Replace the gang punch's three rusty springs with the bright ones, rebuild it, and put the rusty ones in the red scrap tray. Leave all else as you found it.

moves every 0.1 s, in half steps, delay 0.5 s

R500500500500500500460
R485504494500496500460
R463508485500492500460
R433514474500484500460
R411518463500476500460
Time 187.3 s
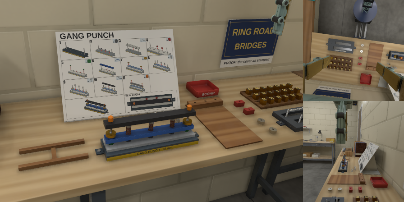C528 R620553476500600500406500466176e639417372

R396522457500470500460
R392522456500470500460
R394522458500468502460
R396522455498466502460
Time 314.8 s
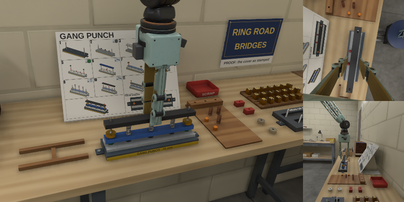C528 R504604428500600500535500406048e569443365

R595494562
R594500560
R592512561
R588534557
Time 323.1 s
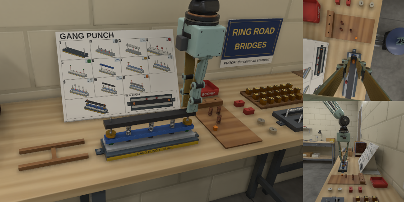C528 R532601438500600500535500406031e586435371

R534460513
R569490526
R592522534
R594540534
R579566528
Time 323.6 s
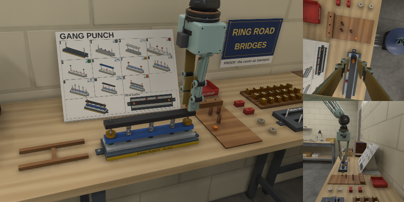C528 R532597439500600500535500406032e586434370

R560582521
R534582511
R517570505
R505548503
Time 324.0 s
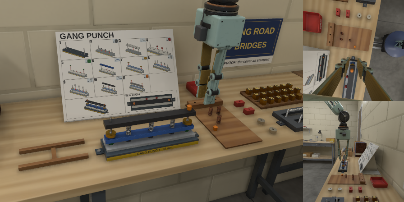C528 R547596444499600500535500406032e594431371

R502532502
R502514500
hold
R500500498
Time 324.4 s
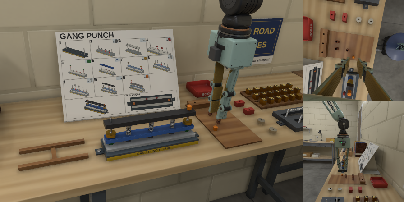C528 R558612448499600499534499406032e598437381

hold
hold
hold
R500516502
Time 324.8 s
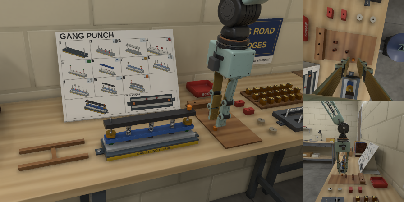C528 R558618448500600500535500406032e596441385

R500532502
R500536502
R500524500
R500512500
hold
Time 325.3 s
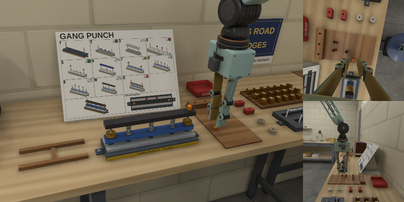C528 R558618448500600500535500406032e596441385

hold
R500498498500500500468
hold
R500500500
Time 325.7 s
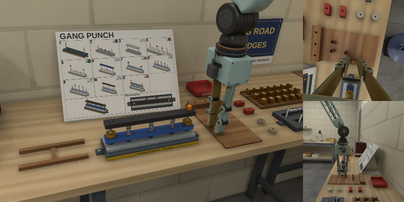C528 R558624448500600500535500406032e594445388

hold
hold
hold
hold
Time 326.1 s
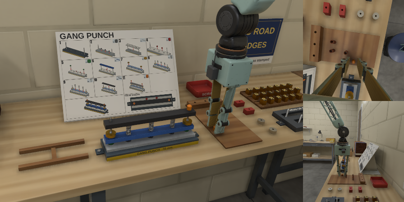C528 R558625448500600500535500406032e594445388

hold
R500486500
R500468500
R498446498
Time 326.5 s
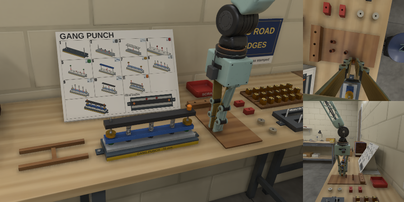C528 R558625448500600500535500406013e594445388

R493432497
R481414493
R468404489
R449410482
R432422478
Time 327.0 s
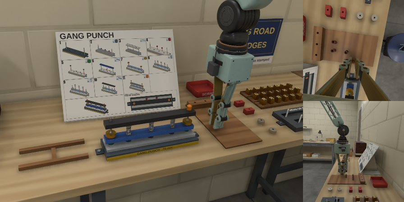C528 R558620448500600500535500406013e595443386

R415442473
R406458468
R399476465
R395486464
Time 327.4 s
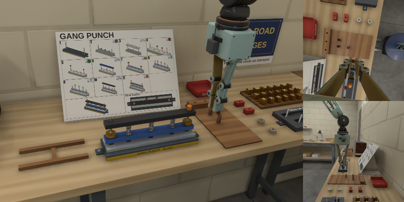C528 R553602446500600501535501406013e597434377

R395492464
R395494464
R397492463
R397492463
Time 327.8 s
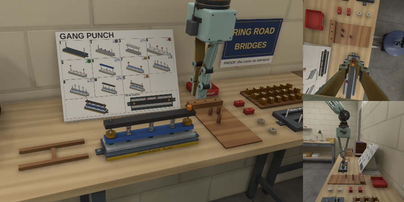C528 R536590440501600500534500406013e591430368

R397494463
R395496464
R397500463
R402508467
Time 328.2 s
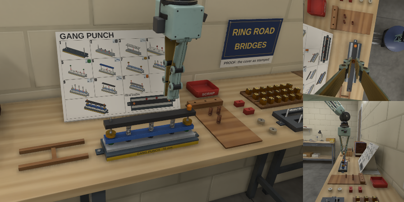C528 R514588432502600500534500406013e580433364

R416516470
R434526478
R462532488
R485536494
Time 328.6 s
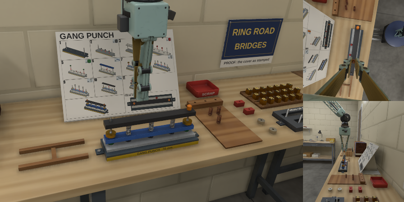C528 R492587424502600500534499406013e568439359

R498530500
R500522502
R502514500
hold
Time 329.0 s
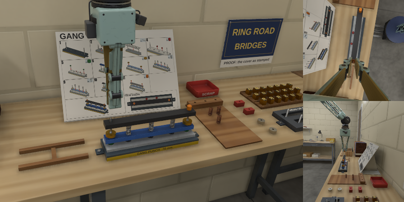C528 R476591418502600500535499406013e557446356

hold
hold
hold
R500506500
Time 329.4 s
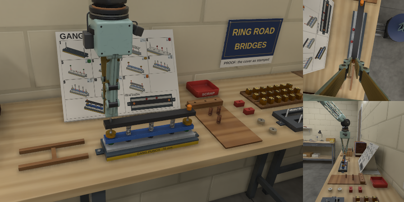C528 R475596417500600500535500406013e555449357

R498510500
R498514500
R500510500
hold
hold
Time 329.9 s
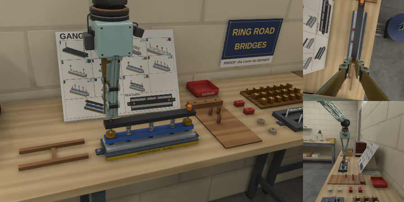C528 R475597417500600500535500406013e555449357

hold
R500506500
R500512500
R500516500
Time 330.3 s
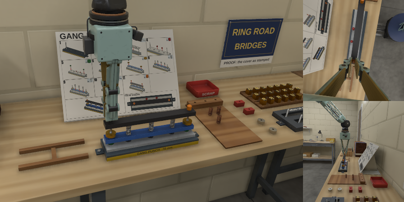C528 R475599417500600500535500406013e554451358

R500514500
R500518500
R500524500
hold
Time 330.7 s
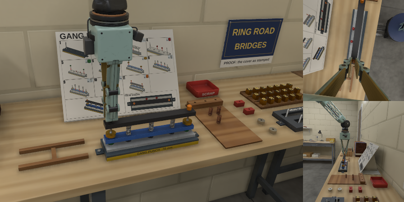C528 R475600417500600500535500406013e554451358

hold
R500514500
R500506500
R500500500
R500496500
hold
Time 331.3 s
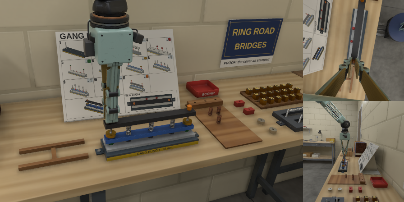C528 R475600417500600500535500406013e554451358

hold
hold
R500498500500500500519
hold
R500500500
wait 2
R500500500
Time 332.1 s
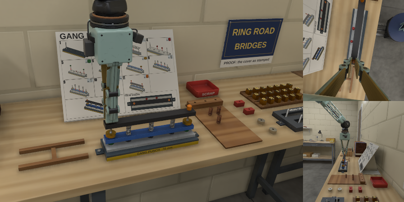C528 R475600417500600500535500406013e554451358

R500496500
R500474500
R504450501
R524436510
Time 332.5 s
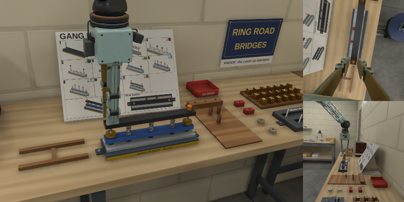C528 R475600417500600500535500406032e554451358

R546442521
R574460535
R591480540
R600500547
R602508547
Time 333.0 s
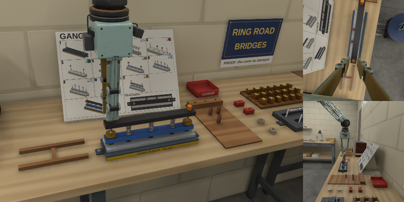C528 R475595417500600500535500406032e556448357

R602512545
R600514545
R600516547
R600516547
